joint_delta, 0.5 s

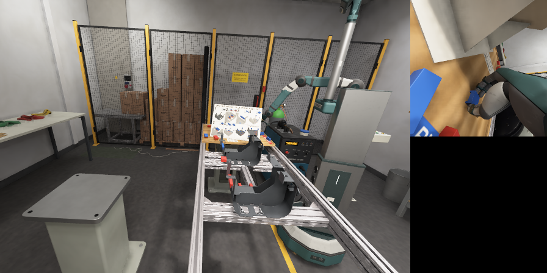R joints -77 80 72 -17 -42, 221 662 31, 45 16 -88, -34 94 0, 27, tips 15 25 124, 22 66 125, 4 68 125. Torso joints 937. Base. Camera -1478 649 517, 91 26 -34, 29 -95 5

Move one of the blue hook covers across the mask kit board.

R500506493502500485t501518495i499488496m500492497 B500500500
